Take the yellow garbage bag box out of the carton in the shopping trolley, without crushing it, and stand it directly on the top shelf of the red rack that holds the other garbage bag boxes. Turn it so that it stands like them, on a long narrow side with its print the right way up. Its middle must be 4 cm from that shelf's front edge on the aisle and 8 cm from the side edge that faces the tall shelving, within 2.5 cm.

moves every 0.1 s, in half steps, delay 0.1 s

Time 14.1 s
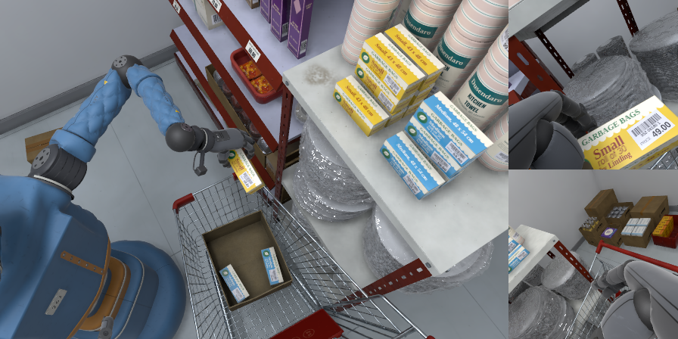C565 R453657248522548585584536459096t517487622i529606623m506607625r482607621e393685175 L484737370521598501414519453048t517490623i526426625m506425624r485425621e404705421

L506440511523492470500e513488490
L507438509523492470500e511486494
L507438509523492470500
L509438510523492470500
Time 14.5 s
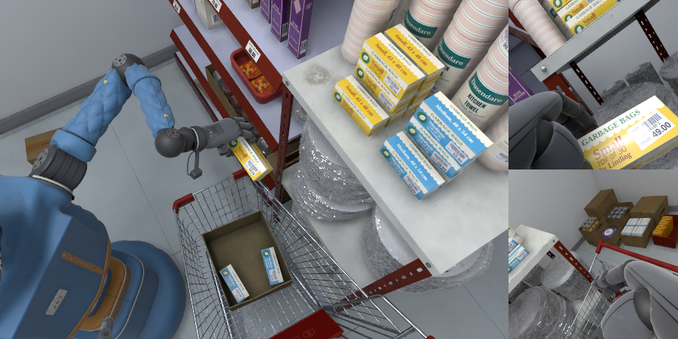C565 R453657248522548585584536458096t517487622i529606623m506607625r482607621e393685175 L486724373542589519424545454048t517490623i526426625m506425624r485425621e406703420

L508440507522492472500
L509438506522492472500
L510438508523492470500t502489499r500501500
L510440508523492470500
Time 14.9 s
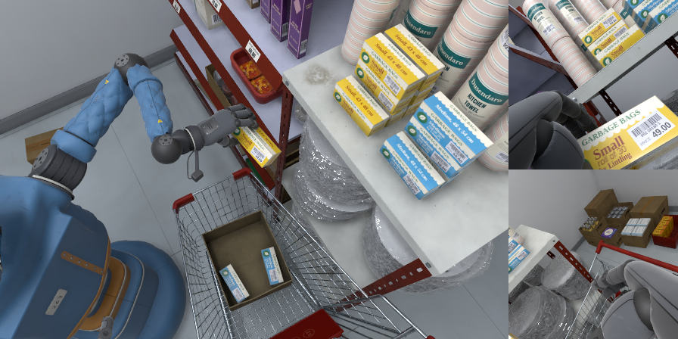C565 R453657248522548585584536458096t517487622i529606624m506607625r482607621e393685175 L489710376558573536439568459048t516490623i526426625m506425624r485425621e408700418

L510442508523492470500
L511442509523492470500e513486488
L513442510523492470500
L513440510523492470500
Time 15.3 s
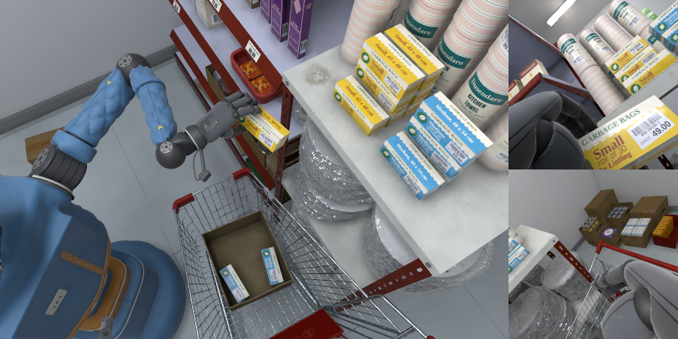C565 R453657248522548585584536458096t517487622i529606623m506607625r482607621e393685175 L493697378569551551459586469048t517490623i526426625m506425624r485425621e411698416

L515444510522492472500
L519448512520492472500
L519452512519492473500
L516456509518494477500
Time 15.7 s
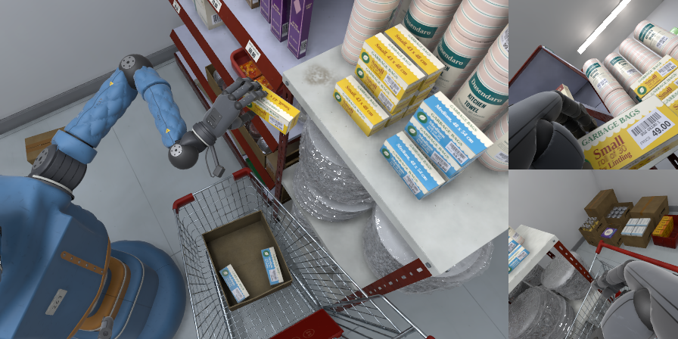C565 R453657248522548585584536458096t517487622i529606623m506607625r482607621e393685175 L497685382574527562480596482048t517490623i526426625m506425624r485425621e413697414

L512464507515496480500t500488500
L509474506510498485500
L507480505508498490500e508490490
L501488503504498495500
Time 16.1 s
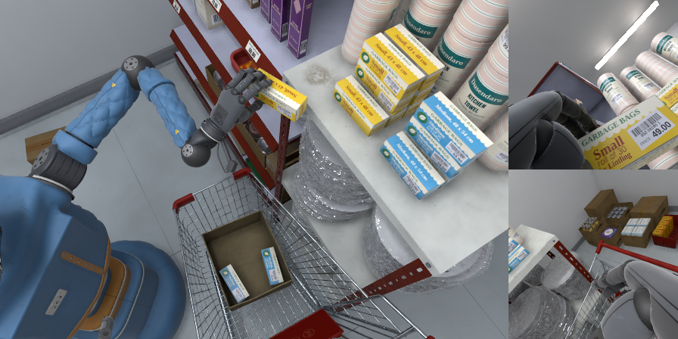C565 R453657248522548585584536458096t517487622i529606623m506607625r482607621e393685175 L501678384574511566493599492048t517490624i526426625m506425624r485425621e415697413

L498492499
hold
hold
L504498502
L512498507498498499500
